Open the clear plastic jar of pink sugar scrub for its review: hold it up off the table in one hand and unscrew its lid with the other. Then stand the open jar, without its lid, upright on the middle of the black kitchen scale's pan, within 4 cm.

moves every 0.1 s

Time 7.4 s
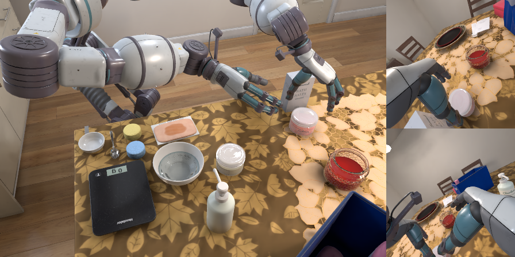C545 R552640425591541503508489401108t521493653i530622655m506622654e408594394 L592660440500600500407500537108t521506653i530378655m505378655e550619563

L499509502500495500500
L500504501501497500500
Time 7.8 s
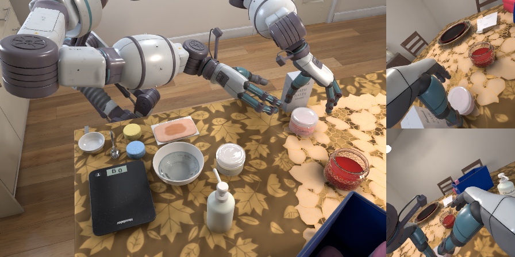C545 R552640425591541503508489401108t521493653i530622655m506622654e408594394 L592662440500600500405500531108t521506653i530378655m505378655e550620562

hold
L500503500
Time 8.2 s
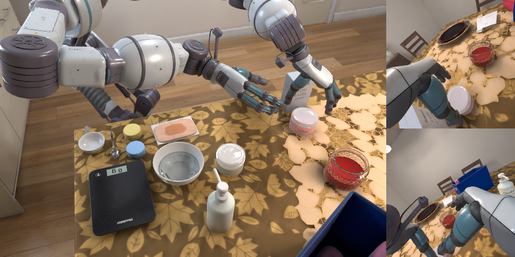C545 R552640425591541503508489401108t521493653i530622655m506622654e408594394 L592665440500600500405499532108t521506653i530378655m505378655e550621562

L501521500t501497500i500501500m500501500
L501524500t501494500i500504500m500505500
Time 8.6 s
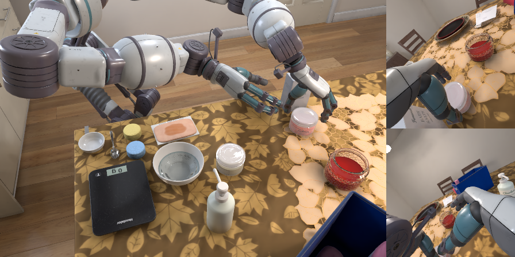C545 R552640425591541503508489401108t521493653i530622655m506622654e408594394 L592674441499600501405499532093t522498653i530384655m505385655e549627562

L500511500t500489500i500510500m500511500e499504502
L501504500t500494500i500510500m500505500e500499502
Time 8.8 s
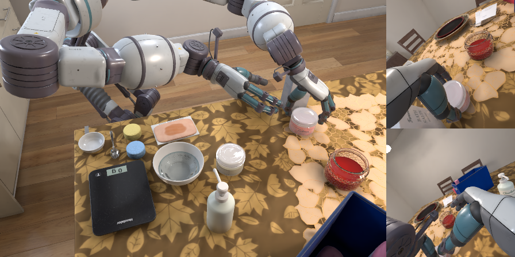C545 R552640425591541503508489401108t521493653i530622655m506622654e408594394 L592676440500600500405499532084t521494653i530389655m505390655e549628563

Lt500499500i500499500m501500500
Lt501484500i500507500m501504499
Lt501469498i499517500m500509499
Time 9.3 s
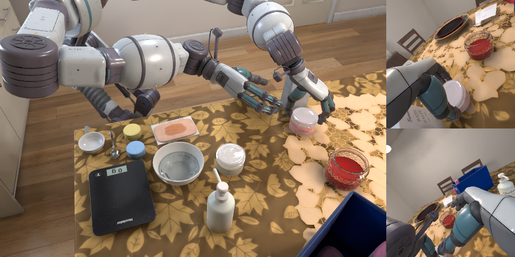C545 R552640425591541503508489401108t521493653i530622655m506622654e408594394 L592676441499600500405499532081t521492653i530390655m505390655e549627563

Lt503459494i499527498m501516498
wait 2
L500498500499501499500
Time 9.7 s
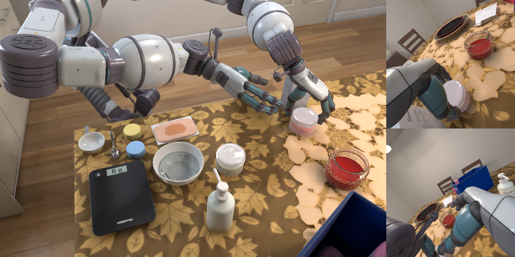C545 R552640425591541503508489401108t521493653i530622655m506622654e408594394 L592676441499600501405499532081t521492653i530390655m506390655e549627563

L500494500499503499500
L501487500500506500500t503460494i499525498m500514498
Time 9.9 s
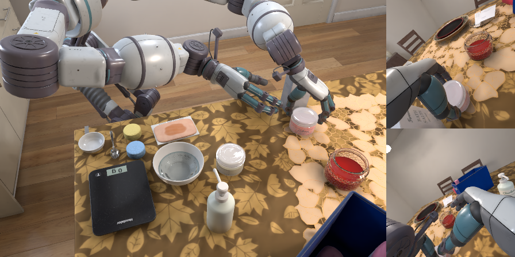C545 R552640425591541503508489401108t521493653i530622655m506622654e408594394 L592675441500600500406500533081t522492653i530390655m506390655e549627564

L500478499500508500500
L498469499500510500500t502462494i499524498
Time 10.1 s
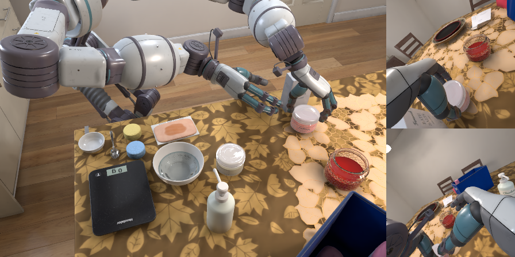C545 R553640425591541503508489401108t521493653i530622655m506622654e408594394 L592671441500600500408500539081t522491653i530390655m505390655e550626565

L498463498500513500500e504481507
L498457496500516500500t502463495e504478505
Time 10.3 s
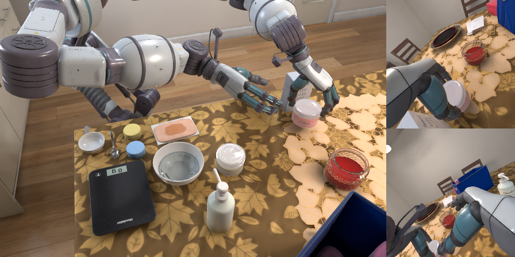C545 R552640425591541503508489401108t521493653i530622655m506622654e408594394 L592664440500600500412500547081t522491653i530390655m505390655e551622566

L496454493500518501500t502465496i500522499m501513499e502479501
R502501500501501499500e502507500 L492455487500519501500t502467496i500521499m501512498e500479495
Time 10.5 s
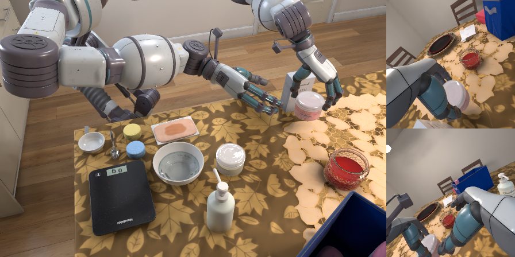C545 R552640425591541503508489401108t521493653i530622655m506622654e408594394 L591655439500600500419500558081t522492653i530390655m505390655e551618566

R506502501502502497500e505516499 L490456482500518500500t501469497i499519499m501511499e497480489
R512505502503503495500e509532500 L489464480500517500500t501470497e496482485
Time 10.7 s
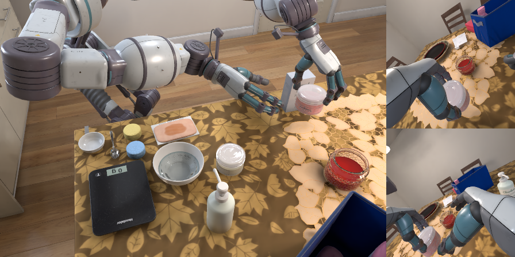C545 R553640425592540502507489401108t521493653i530622655m506622654e409597394 L589647436500600500426500567081t522492653i530390655m506390655e551613564

R517505501504504493500e512545500 L489470479499515500500t501471498i499518500
R519507502505504492500e513552502 L490479481499512500500t501469497i499519500
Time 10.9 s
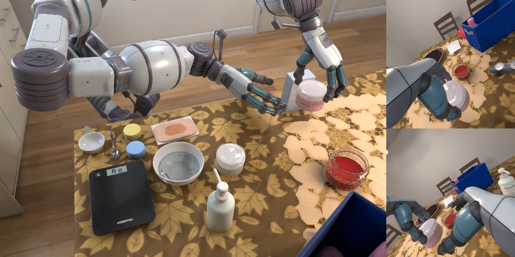C545 R557641425594535501504492400108t521493653i530622655m506622654e412606394 L587639431500600500436500577081t522492653i530390655m506390655e549610560

R518507501505504492500e514551505 L491484483500509500500t502466496i499521499m500512499
R513505501504504493500e510541505 L493490488500506501500t502460494i499525498m500514498
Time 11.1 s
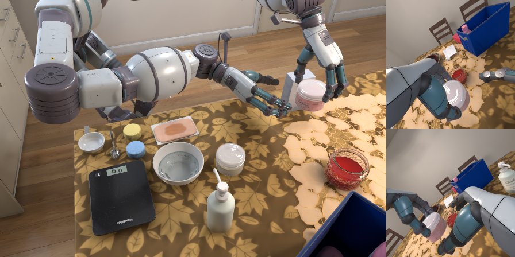C545 R561642426595530499500496400108t521494653i530622655m506622654e415617395 L585636427500600500442500581081t522492653i530390655m505390655e548608557

R508503501502503495500e507525504 L496493494500503500500t502459494i499527498m501515498
Re505511503 L498496498
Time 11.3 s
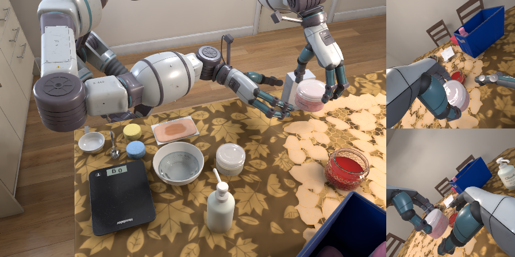C545 R563643425596527497498498400108t521494653i530622655m506622654e416622396 L584634425500600500444500583081t522492653i530390655m505390655e547607555

Li499526498
hold
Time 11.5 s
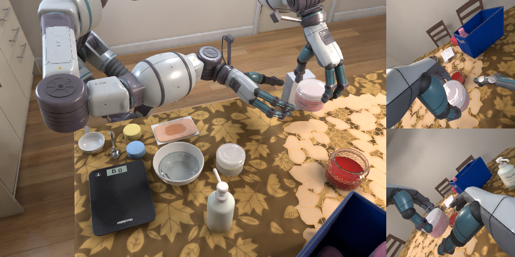C545 R563643426597526497498498400108t521494653i530622655m506622654e417623396 L584634425500600500444500583081t522492653i530390655m506390655e547607555

R500500500
Lt502461494i499525498
R503499499
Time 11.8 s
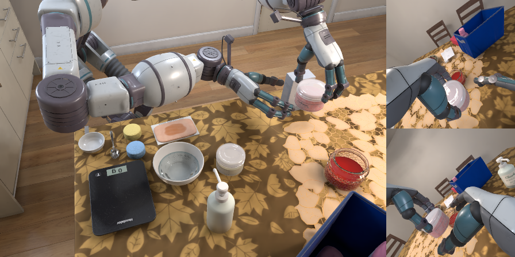C545 R563643426597526497498498400108t521494653i530622655m506622654e417623396 L584634425500600500444500583081t522492653i530390655m506390655e547607555

R506499498
R512499496 Lt502462495i499524499m500514499
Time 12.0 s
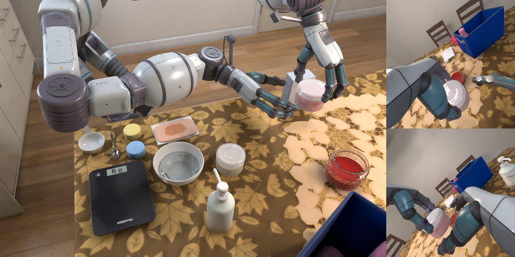C545 R565643425597526497498498400108t521494653i530622655m506622654e418623396 L584634425500600500444500583081t522491653i530390655m506390655e547607555

R517499495
R523499494 Lt502464495i499523498
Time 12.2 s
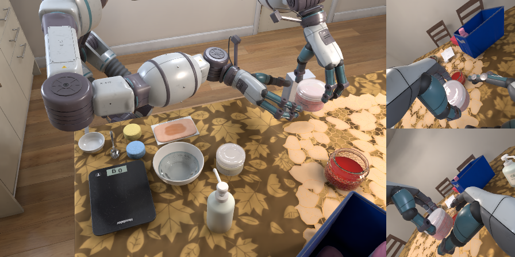C545 R569643424597526497498498400108t521494653i530622655m506622654e420623397 L584634425500600500444500583081t522491653i530390655m505390655e547607555

R527499496t500502500i500499500m500498500
R526499497t500505500i500496500m500495500
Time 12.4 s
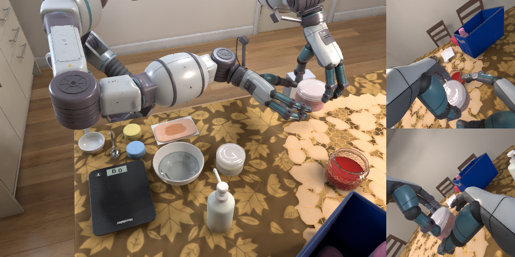C545 R575642423597526497498498400106t522495653i530621655m506621654e424623398 L584634425500600500444500583081t522492653i530390655m505390655e547607555

R522499499t500505500i500496500m500495500
R514499499t500505500i500496500m500495500 Lt501465495i500522499m501513498
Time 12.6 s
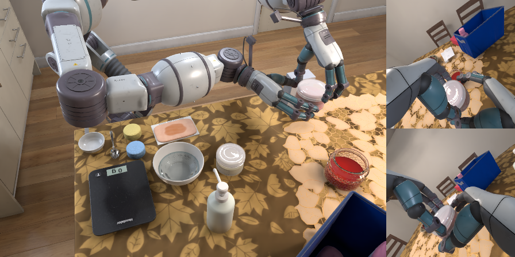C545 R580642422597526497498498400099t522499653i530618655m506617654e428623400 L584634425500600500444500583081t522492653i530390655m505390655e547607555

R508499500t500505500i500496500m500495500 Lt501466496
Rt500505500i500496500m500495500 Li500521499m501512498
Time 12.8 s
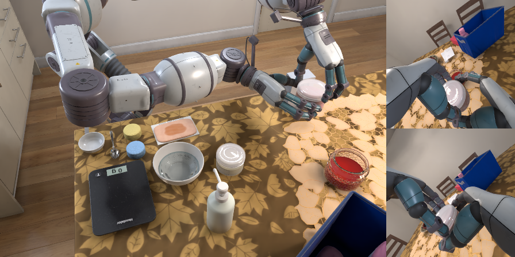C545 R581642422597526497498498400093t522502653i530616655m506614654e430622400 L584634425500600500444500583081t522492653i530390655m505390655e547607555

R501500501t500504500i500496500m500495500 Lt501467496
Rt500504500i500496500m500495500 L500499500
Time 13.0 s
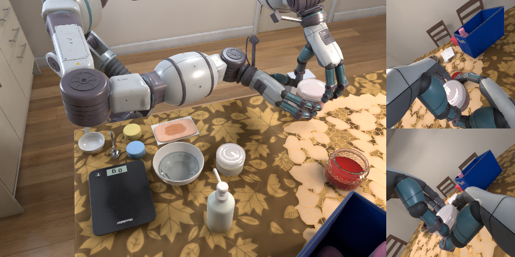C545 R581642422597526497498498400088t522504653i530613655m506611654e430622400 L584634425500600500444500583081t521492653i531390655m506390655e547607555

R500500500t500504500i500496500m500495500
Rt500504500i500496500m500495500
Rt500499500i500496500m500495500
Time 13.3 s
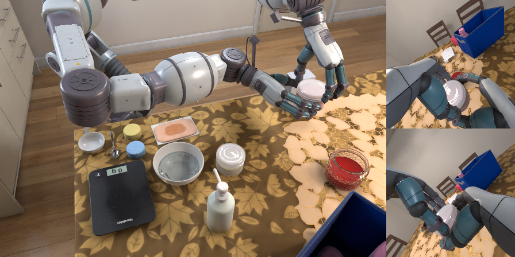C545 R581642422597526497498498400082t522506653i529609655m506607655e430623400 L584634425500600500444500583081t522492653i531390655m506390654e547607555

Ri500496500m499500500
Ri500496500m500501500
Ri500496500
Rt500507500m500497500
Rt501523499i500488499m500492499
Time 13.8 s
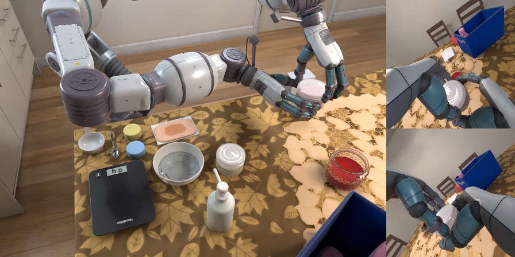C545 R581642422597526497498498400081t522505653i529606655m506607655e430622400 L584634425500600500444500583081t521492653i531390655m506390654e547607555

Rt502537496i500478498m500487498 L500498500500494500500
Rt502540495i500475497m500487498 L500498500500486500500
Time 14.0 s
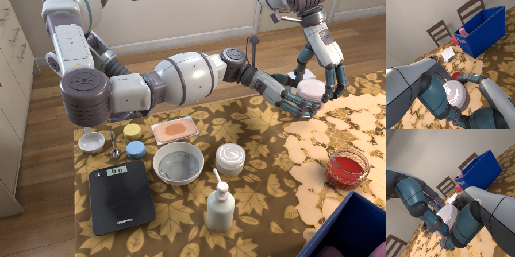C545 R581642422597526497498498400078t522508653i530605655m506606654e430622400 L584634425500600500442500581081t521492653i531390655m506390654e547607555

Rt502541494i500472496m500484497 L500498500500472500500
Rt503541494m500483497 L500499500500459499500t506467497
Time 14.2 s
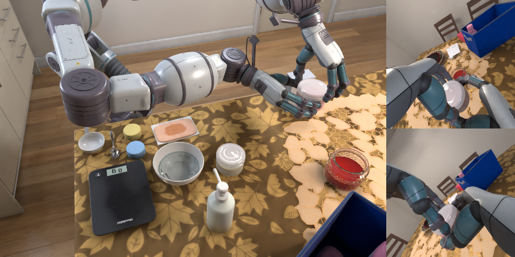C545 R582642423597526498499498400077t520508653i530605655m506606654e430622400 L584634425499600500429499570081t514491653i532391655m507389654e546606553

L500498500500450499500t512468497i497520499e484484470
Rt505541494e501504501 L500498500500446499500t515473499i496516500m498513499
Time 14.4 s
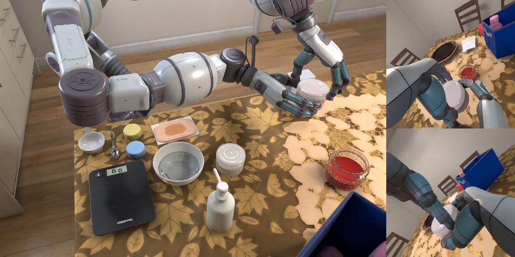C545 R581642423597526499500498400077t520508653i530605655m506606654e429622400 L584634425499600499409499542081t515491653i532391655m507389654e544603548

L500497500501447499500t513468497i497519499m499514498
L499500500502453499500t504475498i499515500m500509499e466479451
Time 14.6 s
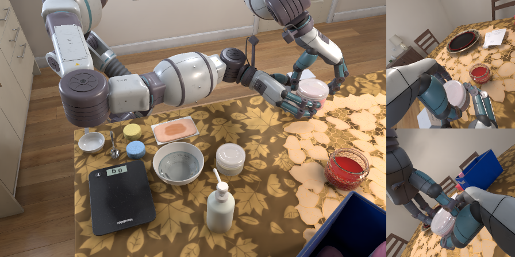C545 R581642422597526498499498400077t521508653i530605654m506605654e430623400 L584634425499600499400499504081t525492653i530390655m505391654e538601539

L499499500502465499500t497491500i501505500m501502500e470475463
L500497501501477498500t494500500i501500500m501499500e477478473
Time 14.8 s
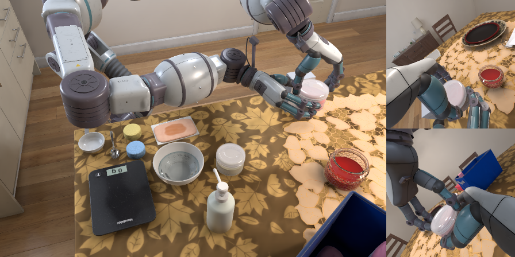C545 R581643422597526498498498400077t521508653i530605654m506605654e430624400 L584634425499600499402499482082t525492653i530390655m505391654e532596531

L500497501501489499500t495501500m501498500
Li500499500
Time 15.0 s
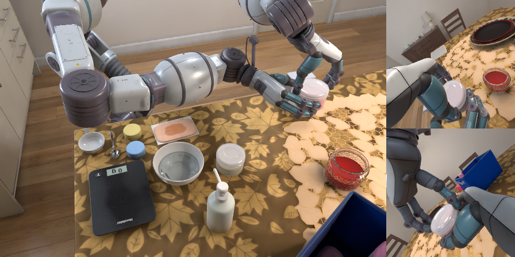C545 R581642422597525497498498400077t521507653i530604654m506605654e430623401 L584633425500600499405500468085t521495653i531389655m506389654e529592527

Lt499500500m500498500
Lt499501500i500497500m500497500
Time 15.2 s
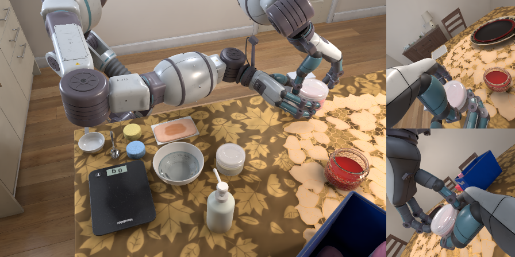C545 R581643422597526497498498400077t521507653i530604654m506605654e430623401 L584634425500600500405500468087t521495653i532388655m507388654e528593527

L500498500t499507500i499493500m500494500
L499496501500501500500t500508500i499493500m499494500
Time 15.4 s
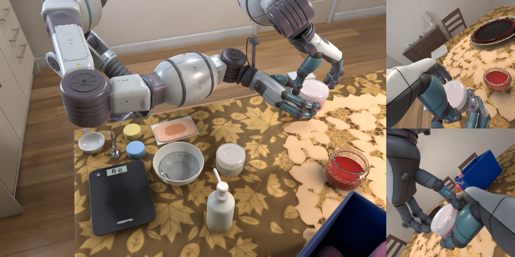C545 R581643422597526497498498400077t521508653i530604654m505605654e430623401 L584634425500600500405500468092t520498653i531385655m507385654e528593527

L499496501500506500500t501504500i499497500m499497500
L500498501500513500500t501500500i499501500m499500500
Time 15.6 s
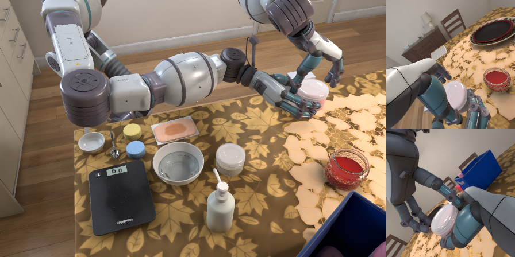C545 R581642422597526497498498400077t521508653i530604654m505605654e430623401 L584633425500600500404500471101t520503653i531382655m506382654e529592528

L501500500500524500500t501498500m500501500
L501500500500535500500e528502539
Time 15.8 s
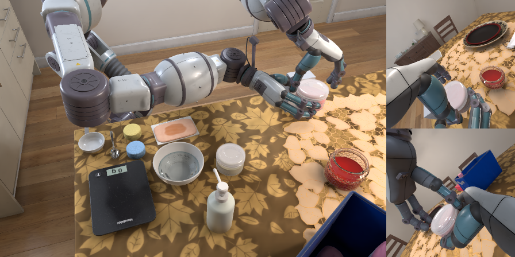C545 R581643422597526497498498400077t521508653i530604654m505605654e430623401 L584633425500600500401500487098t521501653i530383655m506383654e534593533

L500500501500543501500
L499500501500546501500
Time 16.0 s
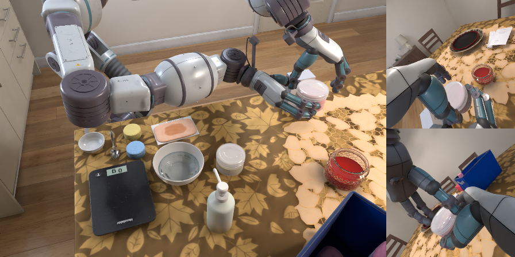C545 R581643422597526497498498400077t521508653i530604654m505605654e430623400 L584633425501600501402500518097t521501653i530383655m506383654e540594542

L500500500499547501500e523513540
L500500500499547502500
